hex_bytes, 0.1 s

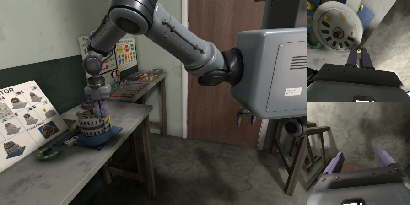R 616 643 1065, 0 100 0, -100 0 -6, 94. L -239 302 650, 0 100 0, 100 0 1, 16. Base. Camera 1288, -3 38 92, 100 7 0

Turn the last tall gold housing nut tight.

8008008008008008000008018008007FD7F2567D43800800800
